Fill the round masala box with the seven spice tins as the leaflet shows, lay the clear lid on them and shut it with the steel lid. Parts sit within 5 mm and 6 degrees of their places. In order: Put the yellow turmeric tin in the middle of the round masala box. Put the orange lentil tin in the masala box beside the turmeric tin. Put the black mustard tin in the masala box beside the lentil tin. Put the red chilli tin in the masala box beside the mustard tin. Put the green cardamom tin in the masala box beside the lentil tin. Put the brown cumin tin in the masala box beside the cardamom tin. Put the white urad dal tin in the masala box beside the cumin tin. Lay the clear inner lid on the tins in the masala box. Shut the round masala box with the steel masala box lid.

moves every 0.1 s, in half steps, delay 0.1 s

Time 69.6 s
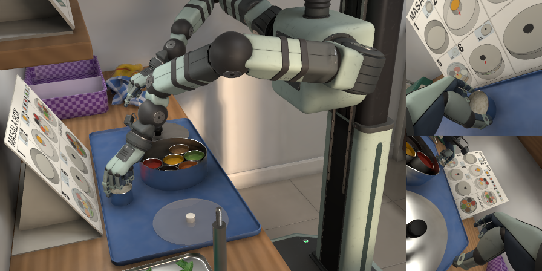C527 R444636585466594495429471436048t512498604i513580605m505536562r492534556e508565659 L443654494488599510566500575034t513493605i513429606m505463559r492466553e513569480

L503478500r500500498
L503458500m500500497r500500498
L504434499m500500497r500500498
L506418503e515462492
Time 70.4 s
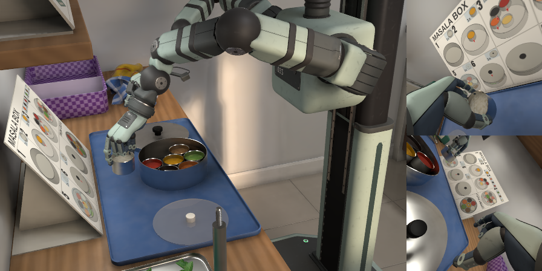C527 R444636585466594495429471436048t512498604i513580605m505536562r492534556e508565659 L446634501488599510566500575034t513493605i513430606m505463554r492466549e516557481

L551498594e504472575
L551498594e506474581
L549498586t501489499r500499499
L542498575e506492565
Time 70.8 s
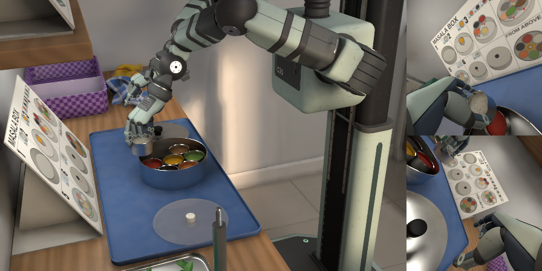C527 R444636585466594495429471436048t512498604i513580605m505536562r492534556e508565659 L455633521488599510566500575034t513493605i513430606m505462553r492465548e517551495

L533502557e509490557
L522508536e507496543
L513512518
L507514507
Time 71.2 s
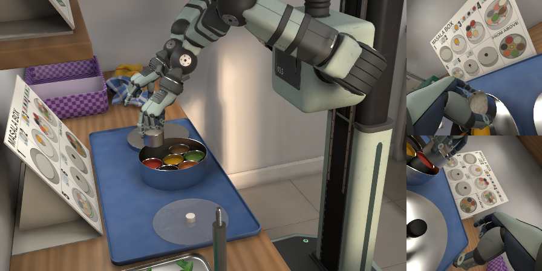C527 R444636585466594495429471436048t512498604i513580605m505536562r492534556e508565659 L461635532488599510566500575034t513493604i513430605m505462553r492464547e518549507

L503508500
L501502499
hold
hold
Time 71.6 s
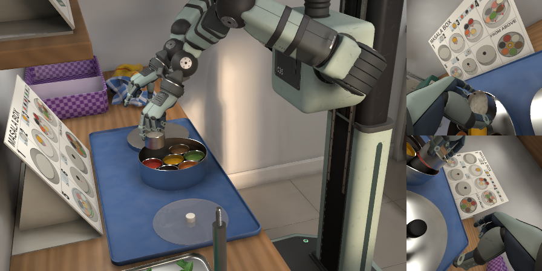C527 R444636585466594495429471436048t512498604i513580605m505536562r492534556e508565659 L461636533489599510566500575034t513493604i513430605m505462553r492464547e517550508

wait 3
L508506506
L512514513
L511518512
L504516504
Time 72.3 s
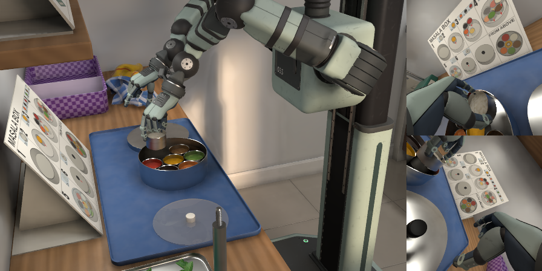C527 R444636585466594495429471436048t512498604i513580605m505536562r492534556e508565659 L462638534489599511566500575034t513493604i513430605m505462553r492464547e517551509

L499514501
L499514501
L499516501
L500518500e489524499
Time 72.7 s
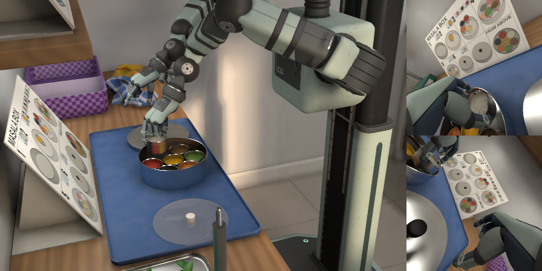C527 R444636585466594495429471436048t512498604i513580605m505536562r492534556e508565659 L462641535489599510566500575034t513493604i513430605m505462553r492464547e516554511

L501524499e487528498
L503530497e489528499
L503532497e489530502
L503530497e490528501
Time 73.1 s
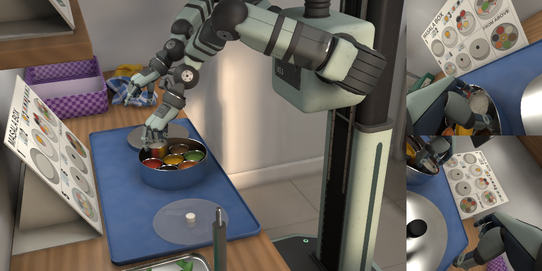C527 R444636585466594495429471436048t512498604i513580605m505536562r492534556e508565659 L462647536489599511566500575034t513493604i513430605m505462553r492464547e514559510

L503526497e493524504
L504518499e496516504
L503512500
L501504499
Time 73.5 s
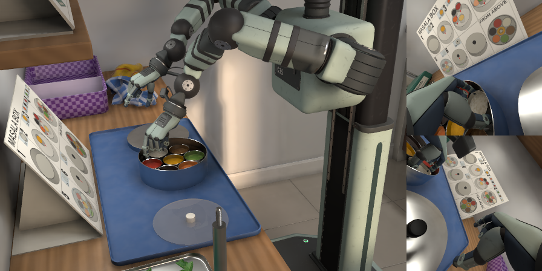C527 R444636585466594495429471436048t512498604i513580605m505536562r492534556e508565659 L462653535489599510566500575034t513493604i513430605m505462553r492464547e513563510

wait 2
L501502499t500492500i500507500
Lt500497500i500502500
Lt500501500i500499500
hold
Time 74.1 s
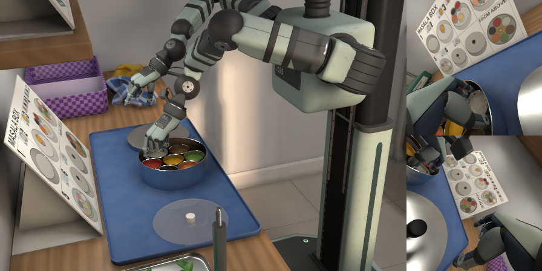C527 R444636585466594495429471436048t512498604i513580605m505536562r492534556e508565659 L462653535489599511566500575035t513493604i513429605m505462553r492464547e512564511

Lt500501500i500499500
Li500499500
Lt500503500i500497500
Lt500504500i500496500m500501503r500501502
Lt500503500m500501506r500501504
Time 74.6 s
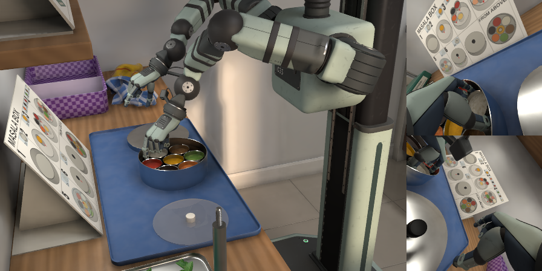C527 R444636585466594495429471436048t512498604i513580605m505536562r492534556e508565659 L462654535489599511566500575039t513496604i513426605m505462553r492464547e512564511

Li500498500m500501506r500501504
L504494499t500501500i500498500m500500505r500501505
L504472499t500503500i500496500m500500504r500501504
L503450497t500499500i500499500r500501503
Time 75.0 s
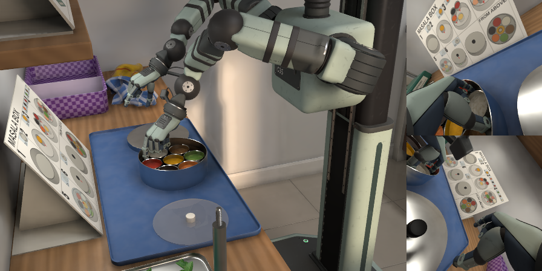C527 R444636585466594495429471436048t512498604i513580605m505536562r492534556e508565659 L462653535489599511566500575043t513499604i513423605m505464560r492466553e512564511

L505436493499504501500i500501500r500500502
L508436485496510501500
L516460461490530501500
L523486436484548501500
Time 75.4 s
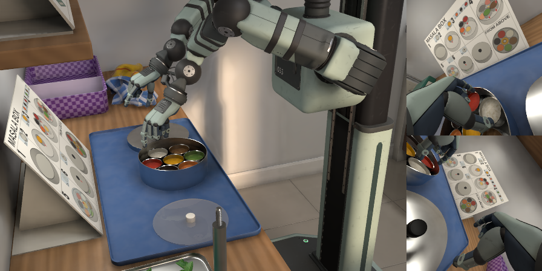C527 R444636585466594495429471436048t512498604i513580605m505536562r492534556e508565659 L463641533488599509570502571042t513498604i513423605m505464562r492466555e515555508

L529504422482558501500
L532508419480562502500e519478399
L532508422480562502500e523486392
L532506422480562499500e534492383
